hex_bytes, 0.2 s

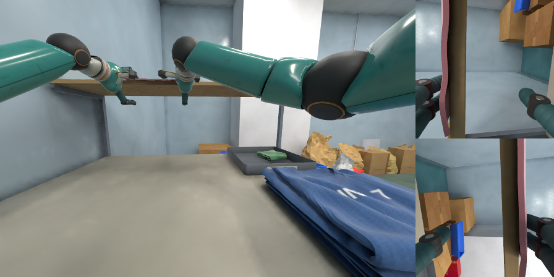R -94 -108 584, -19 18 97, 0 -98 18, 80, tips 0 -49 146, 12 48 146, -12 49 146. L -295 -107 570, 7 16 98, 0 99 -16, 81, tips 0 49 145, 12 -49 147, -12 -49 147. Base. Head -6 9. Camera 236, 0 15 99, 100 0 0

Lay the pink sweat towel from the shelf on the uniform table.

8117E57A280080080063F80080080080080080080080080080F80B7A48008008007AC8008008008008107FF800800800800800800800800
